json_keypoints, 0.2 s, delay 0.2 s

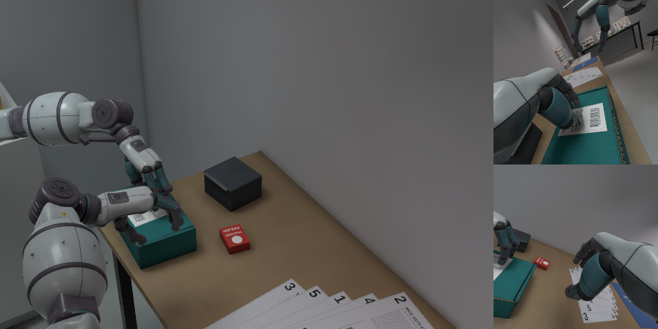R 703 -214 201, 44 -4 -90, 87 -23 43, 60, tips 22 18 154, 30 98 155, 6 98 155. L 784 -12 104, -2 -40 -92, -24 89 -39, 14, tips 22 -41 153, 30 -75 155, 5 -76 154. Base. Camera 242 -1318 1235, 43 68 -59, 85 -53 0
{"right": {"points": [650.9, -209.3, 308.9, 668.8, -204.4, 183.9, 738.1, -223.0, 218.5], "thumb": [21.6, 18.1, 153.6], "index": [29.8, 98.0, 154.7], "middle": [5.9, 98.4, 154.7]}, "left": {"points": [786.2, 35.7, 213.5, 780.0, 2.7, 97.0, 788.2, -27.6, 110.1], "thumb": [22.0, -41.0, 152.8], "index": [29.7, -75.2, 154.5], "middle": [5.5, -75.6, 154.3]}, "base": [0.0, 0.0, 0.000]}

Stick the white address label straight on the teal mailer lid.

{"right": {"points": [653.6, -209.9, 307.0, 671.1, -205.0, 181.8, 740.8, -223.8, 216.4], "thumb": [21.8, 17.8, 153.6], "index": [29.7, 98.2, 154.7], "middle": [5.9, 98.6, 154.8]}, "left": {"points": [788.9, 34.7, 215.3, 781.9, 1.5, 99.0, 790.1, -28.9, 112.2], "thumb": [20.9, -40.0, 153.1], "index": [29.6, -75.5, 154.8], "middle": [5.5, -75.6, 154.4]}, "base": [0.2, 0.0, 0.000]}
